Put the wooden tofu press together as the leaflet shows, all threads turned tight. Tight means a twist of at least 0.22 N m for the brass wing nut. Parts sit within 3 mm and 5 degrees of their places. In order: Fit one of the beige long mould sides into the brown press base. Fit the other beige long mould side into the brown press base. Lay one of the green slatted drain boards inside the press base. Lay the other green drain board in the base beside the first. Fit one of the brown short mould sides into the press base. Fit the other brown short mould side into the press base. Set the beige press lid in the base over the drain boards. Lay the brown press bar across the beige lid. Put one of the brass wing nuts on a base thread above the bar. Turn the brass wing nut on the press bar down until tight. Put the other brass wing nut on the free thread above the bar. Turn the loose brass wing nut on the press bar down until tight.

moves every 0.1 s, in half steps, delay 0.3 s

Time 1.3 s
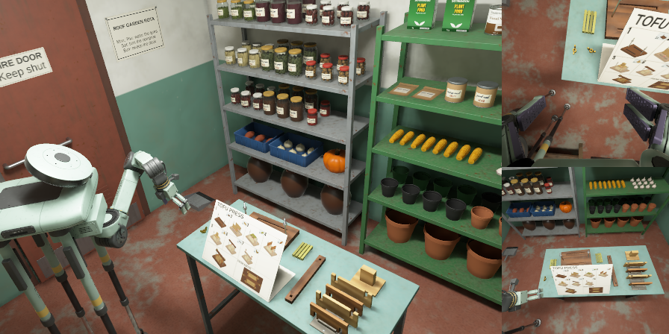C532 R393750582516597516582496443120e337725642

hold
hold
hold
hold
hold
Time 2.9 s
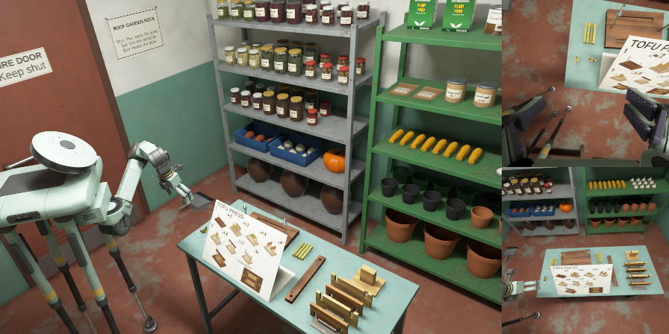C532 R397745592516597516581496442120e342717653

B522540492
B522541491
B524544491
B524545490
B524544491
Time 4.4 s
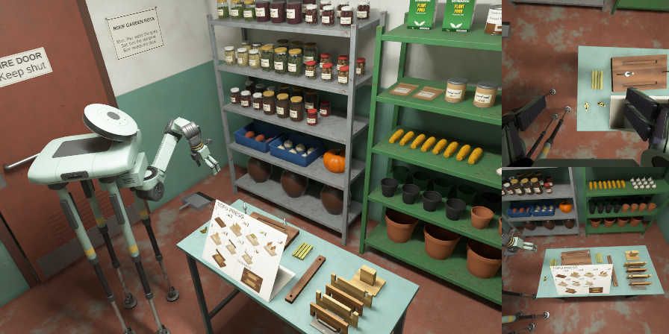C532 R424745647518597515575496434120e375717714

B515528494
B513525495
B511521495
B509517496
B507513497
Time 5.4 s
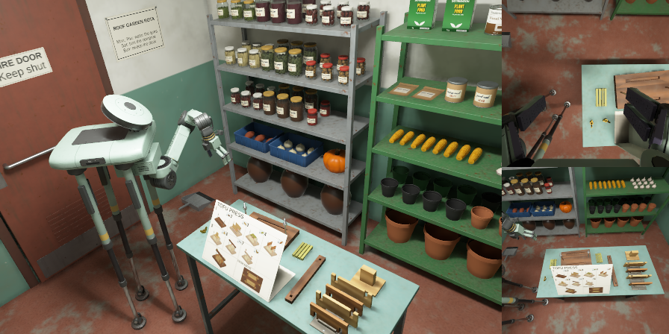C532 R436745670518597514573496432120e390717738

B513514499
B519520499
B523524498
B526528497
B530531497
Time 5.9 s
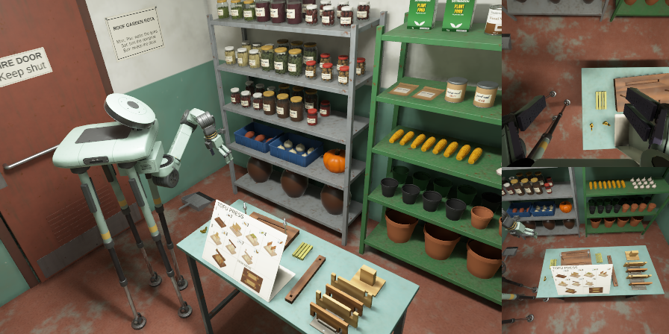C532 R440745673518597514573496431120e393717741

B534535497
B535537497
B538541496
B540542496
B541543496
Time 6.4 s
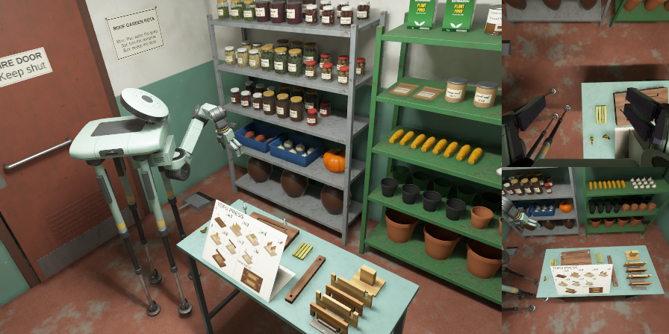C532 R453745687518597514572496431120e408717756

B543544496
B543545496
B543545496
B542544496
B541543496
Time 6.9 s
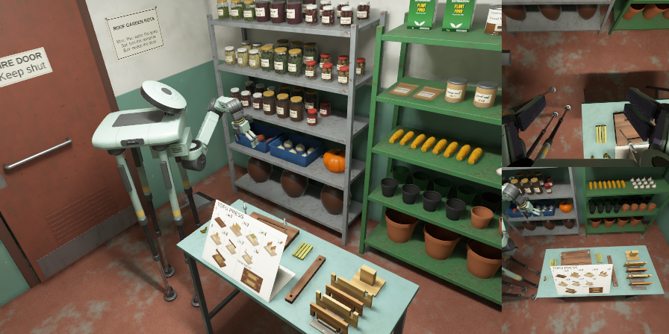C532 R475745710519597513571496430120e429717777

B538540497
B536538497
B534536497
B531532497
B527528497
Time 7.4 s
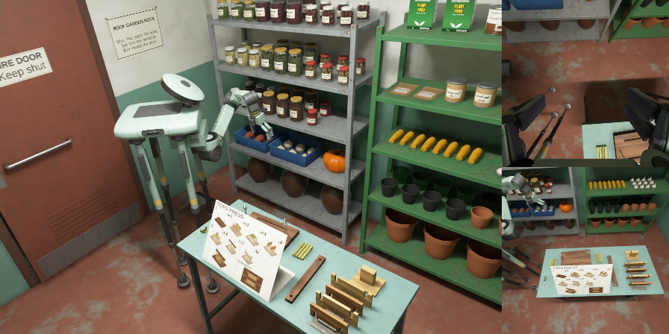C532 R496745731519597513570496429120e451717799

B523525498
B519520498
B515516499
B511511499
B506506499
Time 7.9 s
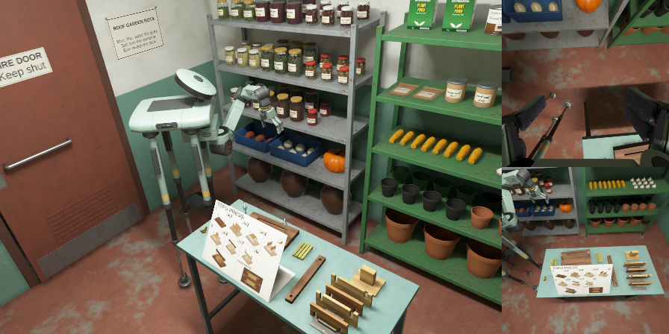C532 R511745745519597513569496428120e468717815

B502502499
B502502495
B505506488
B509510481
B513514475
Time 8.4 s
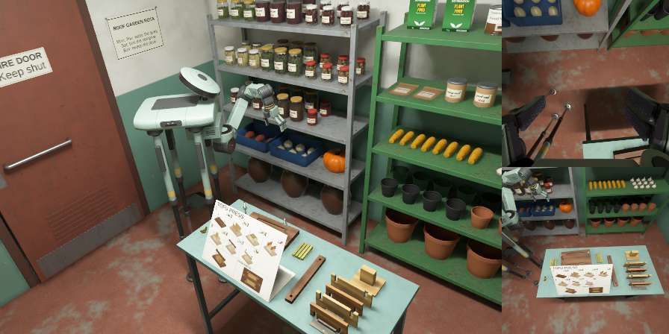C532 R515745749519597513569496428120e473717820

B516516469
B520519461
B522522455
B525525450
B528528445
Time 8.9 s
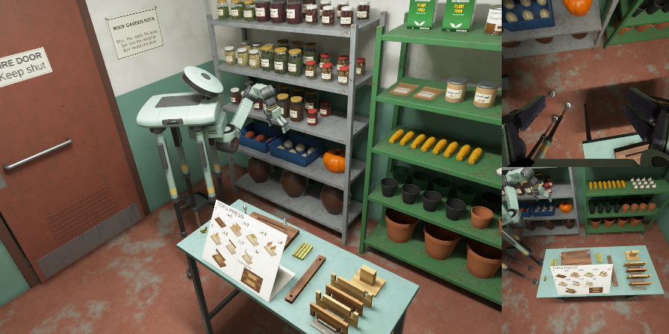C532 R520745743520597511562496422120e482717818

B531530439
B533531436
B535534430
B538536426
B539537424
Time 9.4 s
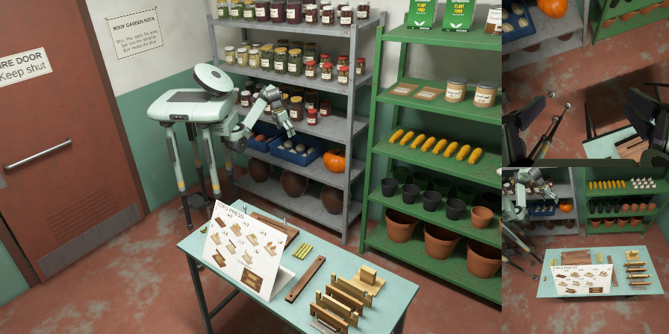C532 R528745730522597508548496412120e506717810

B541538420
B542539418
B542539418
B543540416
B544541415
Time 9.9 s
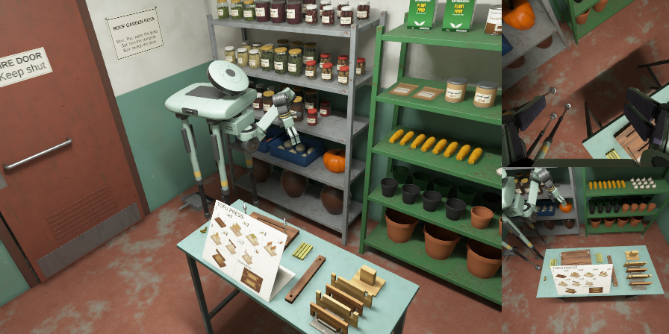C532 R537745705523597501519496402120e536717790

B545541414
B543540416
B542540417
B542540417
B541538420
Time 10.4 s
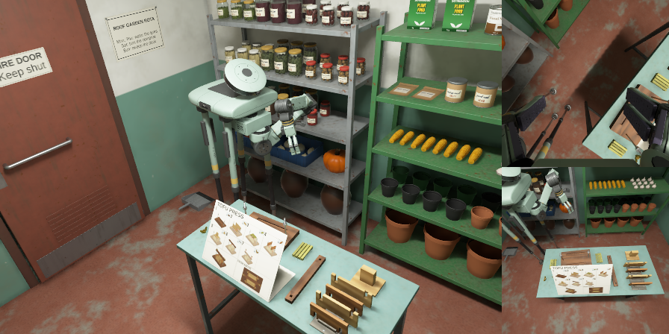C532 R538745678522597494489496401120e563717760

B540537423
B538536426
B535534431
B533532435
B531530438
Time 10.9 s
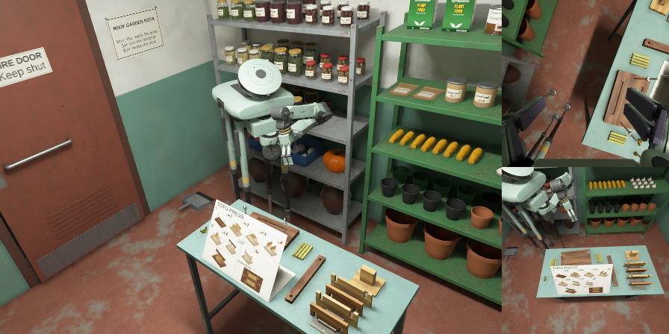C532 R530745654519597488460496408120e579717723

B528527443
B526525448
B523523454
B520520461
B517518465
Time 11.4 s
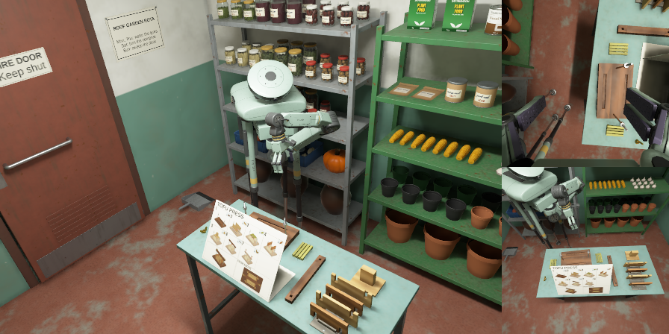C532 R520745637516597484440496420120e583717693

B514514472
B510510479
B507507485
B503504492
hold
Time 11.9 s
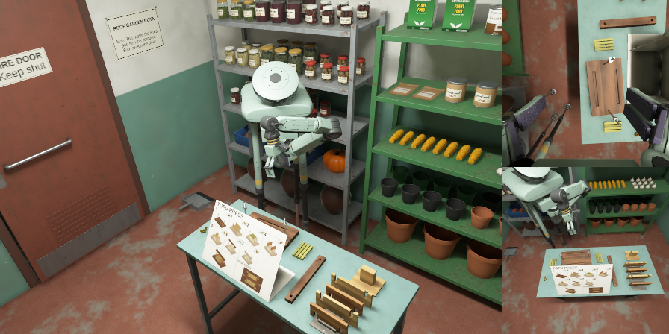C532 R513745628514597482430496428120e582717674

hold
hold
hold
hold
B501501499
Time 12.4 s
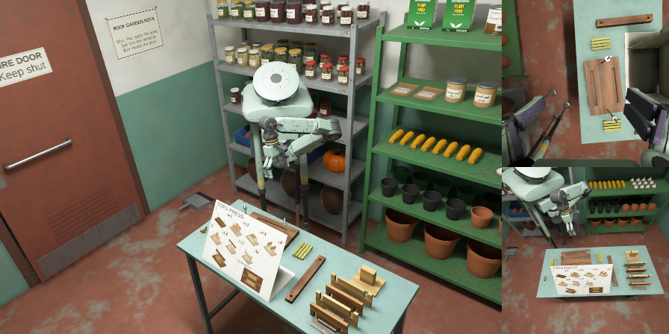C532 R511745627513597481429496430120e582717670

B502505495
B505510489
B509516482
B512522477
B514527471
B517531467
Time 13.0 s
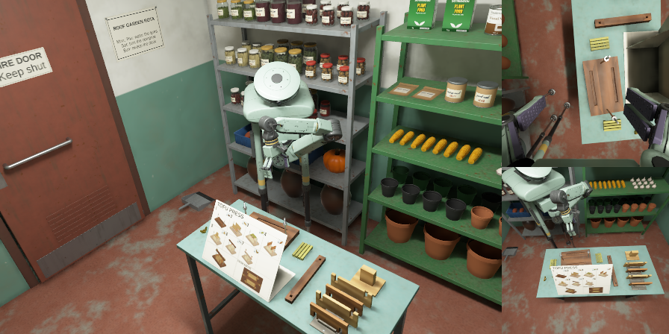C532 R511745626513597481428496431120e582717668

B519534462
B521537459
B522539456
B524542454
B524542454
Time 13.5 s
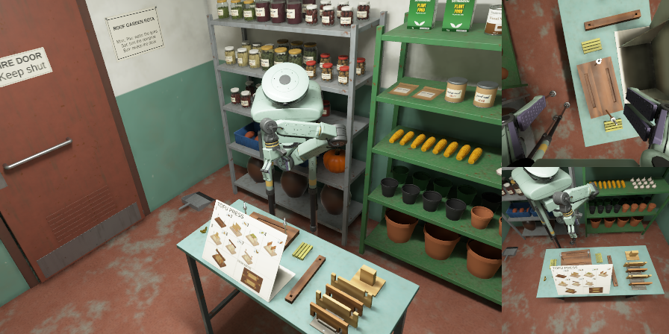C532 R510745619511597480420496440120e586717654

B525543453
B524543453
B523541454
B522539456
B521537459
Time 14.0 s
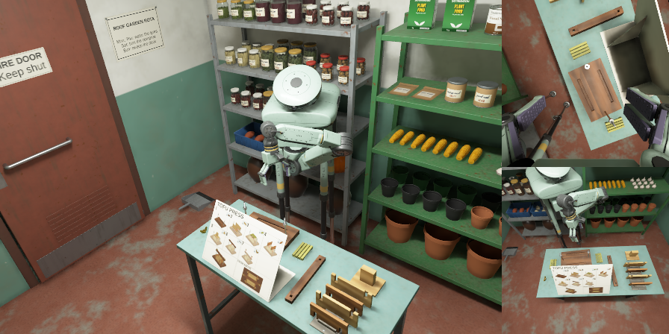C532 R507745609507597478411496455120e587717631

B519534464
B517530468
B514526471
B511521476
B509516482
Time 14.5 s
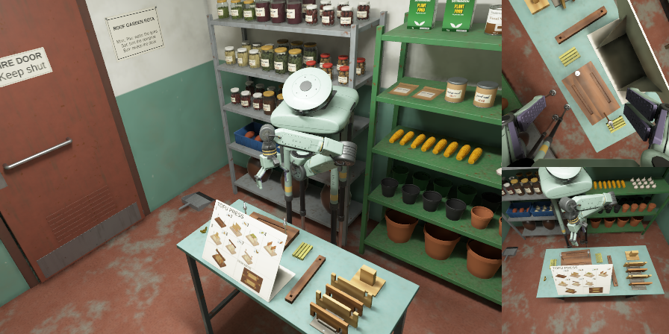C532 R504745601504597477405496469120e586717610

B506511488
B503506494
hold
hold
hold
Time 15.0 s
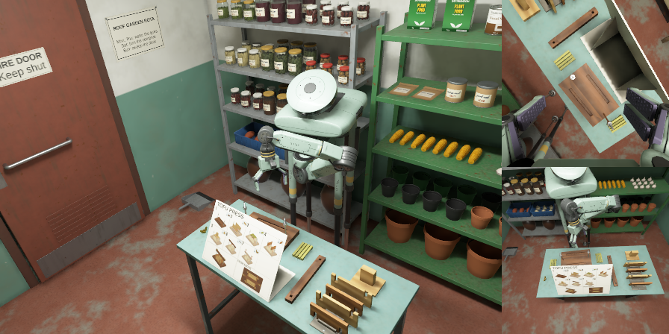C532 R501745597502597477403496475120e584717600

hold
R521500472499496498460
R544502443499492498460
R561514420498488497460
R564526414497486495460
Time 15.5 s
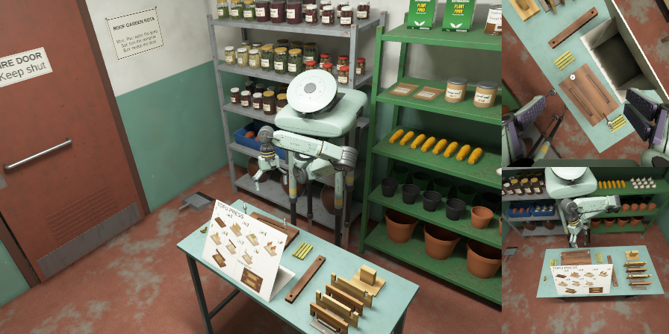C532 R501745597502597477403496475120e584717599

R564536414496484493460
R566542413494482494460e539540501
R566546413495482496460
R562548415495484496460
R562550417494484494463
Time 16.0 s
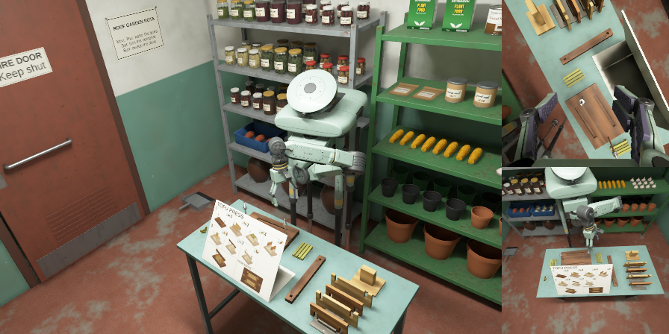C532 R517751576509597476407500464086e594724600

R563552417493484495500
R563552417493484495500e525502520
R563552417493482495500e520496519
R562552417493482495500
R560554418493484495500
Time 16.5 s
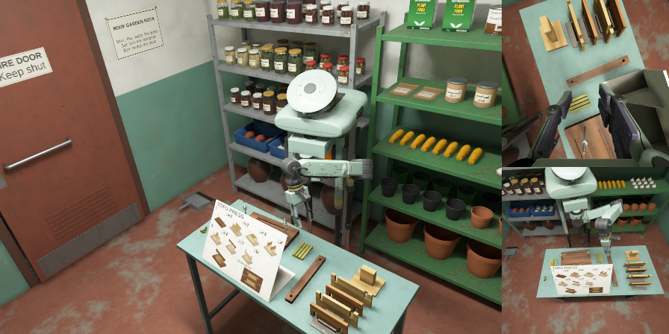C532 R534764554516595474413501450041e603734601

R560554418493486495500
R562552417493484495500
R561554416491484496500
R559554417491484496500
R560554418490486494500
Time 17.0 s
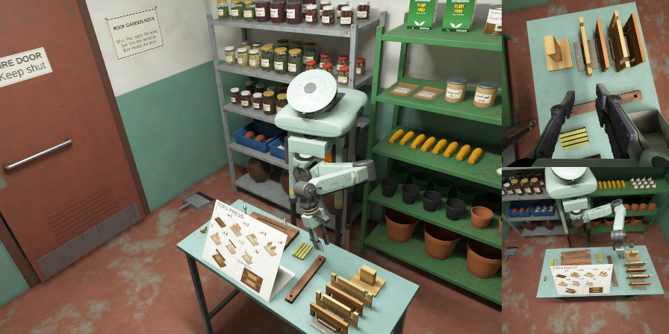C532 R550778532525593473422503437036e606737602

R558550419490486494500
R551542431494490497500
R538530445495494498500
R523516467
hold
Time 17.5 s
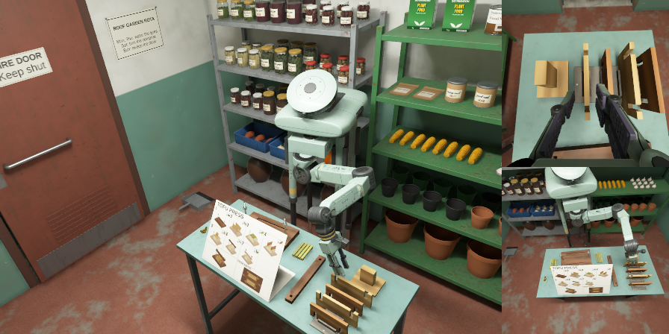C532 R566792511533590471432501427036e605744597

hold
hold
hold
hold
R502520503
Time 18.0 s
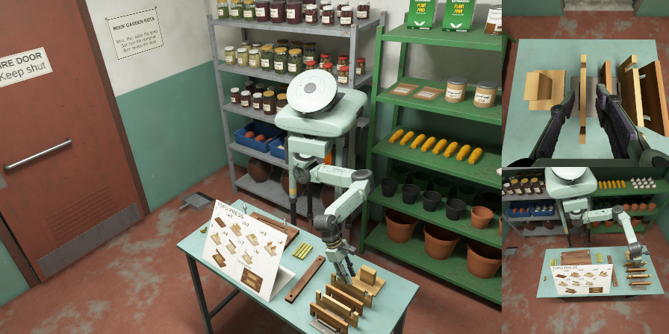C532 R570795505534589470433500426036e604747595

R506538506
R507550505
R504550503
R500546500
R500542500
R500526500
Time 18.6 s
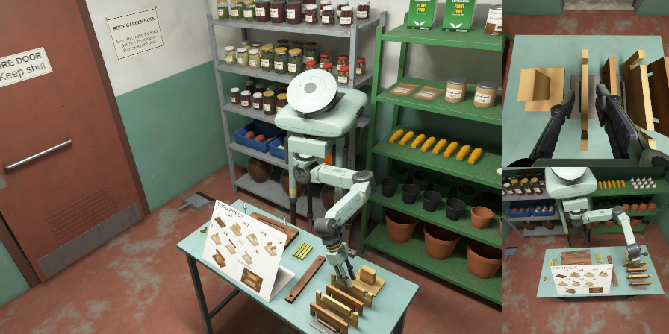C532 R571801506534589470433500426036e606750596

hold
hold
R500500500500500500464
R500500500
hold
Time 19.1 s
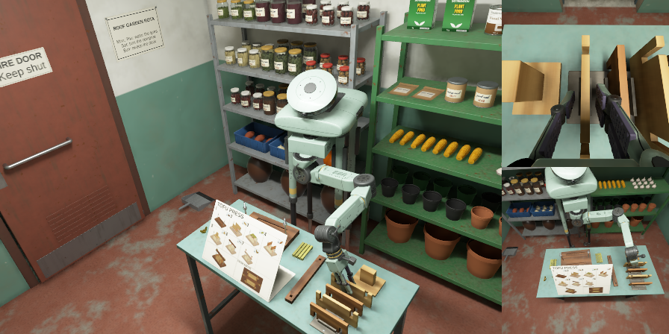C532 R571810506534589470433500426036e606754595

hold
hold
hold
hold
hold
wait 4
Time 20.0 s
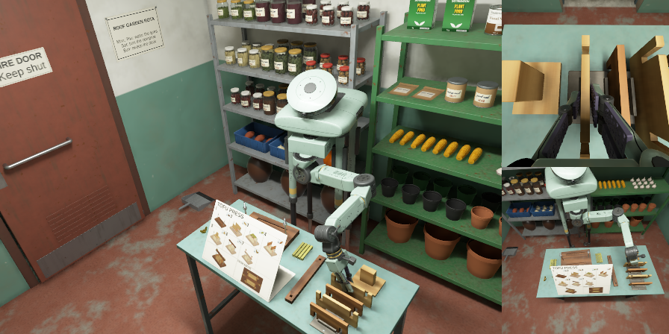C532 R571810506534589470433500426015e606754595

hold
hold
R500468500500502500500
R499438503502504499500
R494426506509514500500
